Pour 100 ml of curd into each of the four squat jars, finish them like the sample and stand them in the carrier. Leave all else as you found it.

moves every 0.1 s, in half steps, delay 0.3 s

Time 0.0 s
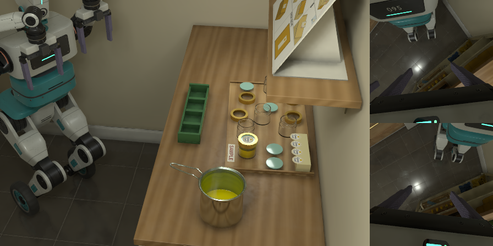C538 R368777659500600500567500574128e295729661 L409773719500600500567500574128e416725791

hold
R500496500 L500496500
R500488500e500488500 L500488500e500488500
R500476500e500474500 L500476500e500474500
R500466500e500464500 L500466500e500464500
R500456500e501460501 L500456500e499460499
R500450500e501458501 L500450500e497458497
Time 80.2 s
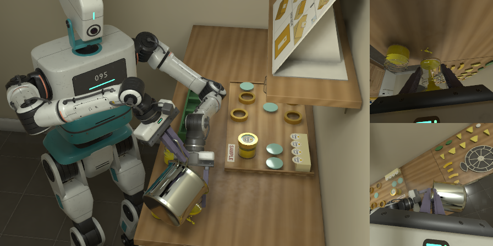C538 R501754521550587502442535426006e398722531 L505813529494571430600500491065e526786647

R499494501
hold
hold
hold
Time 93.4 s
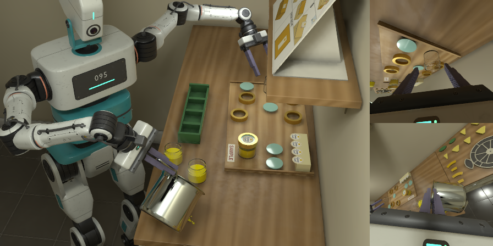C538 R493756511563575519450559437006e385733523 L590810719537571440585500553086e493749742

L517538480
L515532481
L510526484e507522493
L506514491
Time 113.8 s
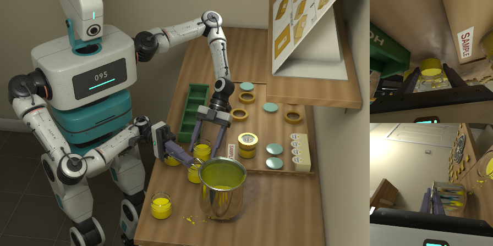C538 R505784549563494422505600496006e410788548 L515826606467571438588500453078e525747716

hold
hold
hold
hold
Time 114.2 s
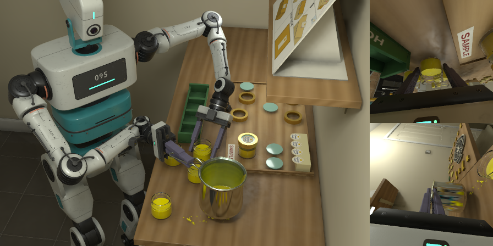C538 R505784549563494422505600496006e410788548 L515826606467571438588500453078e525747716

hold
hold
hold
R500512500494500492500 L503484508
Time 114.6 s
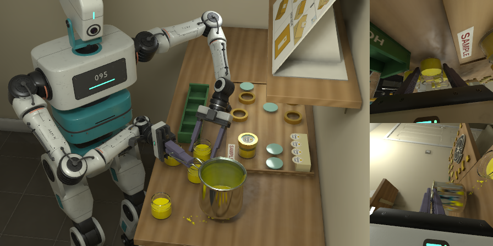C538 R505784549563494422505600496006e410788548 L515826606467571438588500453078e525747716

R501528501494500489500 L509466520
R500532500 L513452527
R499522501 L516444529500500500497
R499520501499500499500 L520438522501498499500e475488529
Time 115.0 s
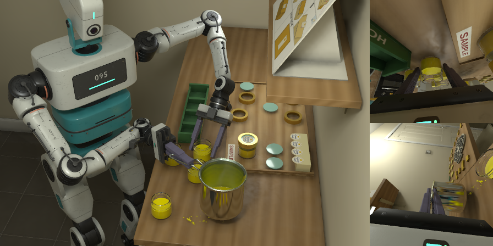C538 R505788549562492422507600495006e409790549 L516822608467571438588500453078e524745718

R500516500500500500500 L527436512506496500500
R501514499500500500500e501500501 L547448498516488498500
R500514497497500500540e501500501 L565464482523482497500
R500510500496500499540e501502501 L575476475525478497500
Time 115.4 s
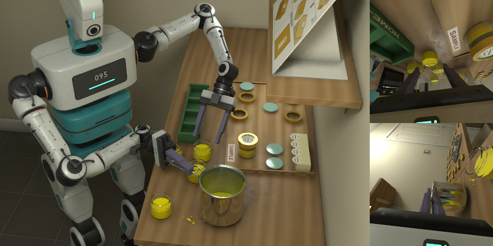C538 R505794549563495422504600497006e408792550 L522808613469573439590501456075e519742724

R500508500497500500540 L577484475528476497500
R501504499499500501540 L577494475528476497500
R499502499500500500540 L575500475527476495500
R499502499500500500540 L573502476527478495500
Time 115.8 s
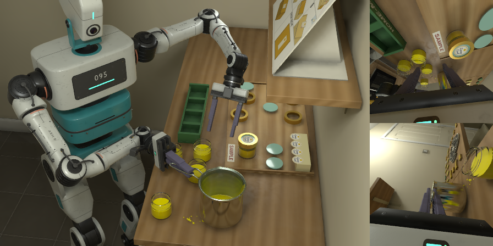C538 R505795549563494422504600496040e408792550 L538803608481585452596506473075e527747714

R500502500500500500540 L576502476527478495500
R500502500500500500525 L576506476528476494500
L575508477528476494500
L575508477527478495500
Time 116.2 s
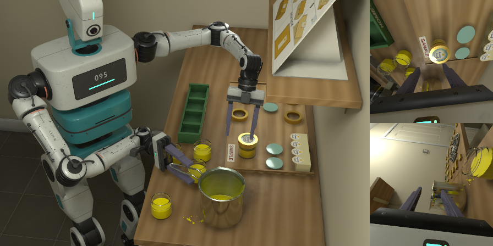C538 R505795548563494422505600496085e408792550 L553803603489593465599508489075e535752696

L575512477527478495500
L570528479528478494500
L566544480525480494500e498494404
L552544486518486495500
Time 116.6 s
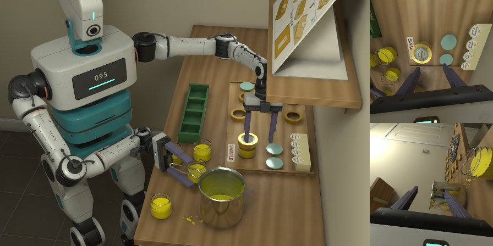C538 R505796549563494422505600496090e408792550 L569805598496599485600506508075e540753674

L535534492511490494500
L518520495
hold
L501502501501500499500
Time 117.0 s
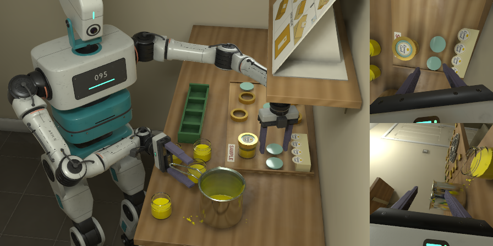C538 R505796548563494422505600496090e408792550 L580813595499600499598501521075e539753657

hold
hold
hold
hold
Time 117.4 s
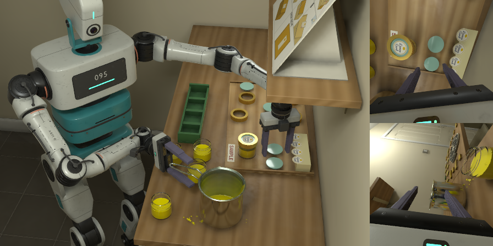C538 R505796549563494422505600496090e408792550 L581814595500600501598500521075e539753656

hold
hold
R501502499 L501502499
hold
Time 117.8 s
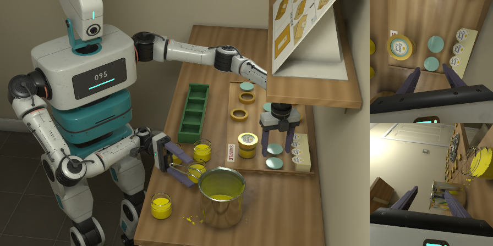C538 R505796549563494422505600496090e408792550 L581814595500600500598500521075e539753656

L500500497
hold
hold
L500500500
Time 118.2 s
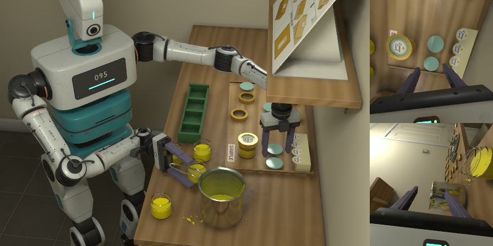C538 R505796548563494422505600496090e408792550 L581814594500600500598500521075e539753656

hold
hold
hold
hold
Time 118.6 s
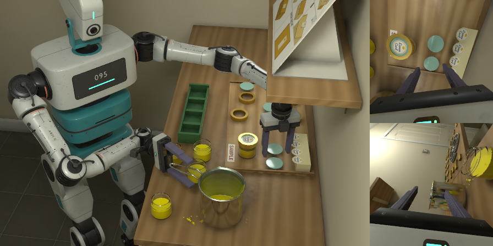C538 R505796548563494422505600496090e408792550 L581814594500600500598500521075e539753656

hold
hold
hold
hold
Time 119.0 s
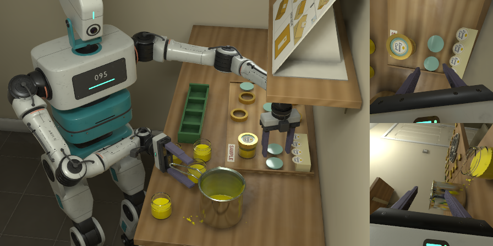C538 R505796548563494422505600496090e408792550 L581814594500600500598500521075e539753656

hold
hold
R491488497
R479478490
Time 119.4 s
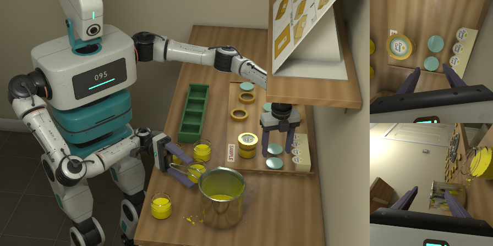C538 R505796548563494422505600496090e408792550 L581814594500600500598500521075e539753656

R463476481
R447478474
R439482466500496500500
R440486459499490499500e424478441
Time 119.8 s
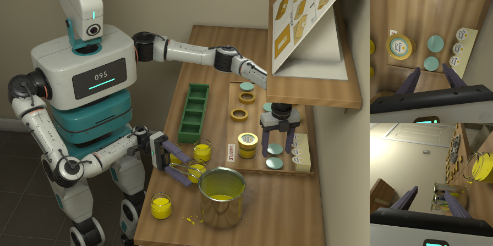C538 R499792546563494423504600496090e405791546 L581814594500600500598500521075e539753656

R448484453499480499500e407460432
R459478450500472500500
R462474450500468500500
R464476454500470500500
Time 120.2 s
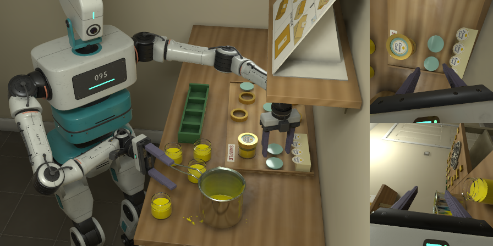C538 R487788536572494431505600496090e388786533 L581814594500600500598500521075e539753656

R473482465500476500500
R481488476500484500500
R490494487500492500500
hold
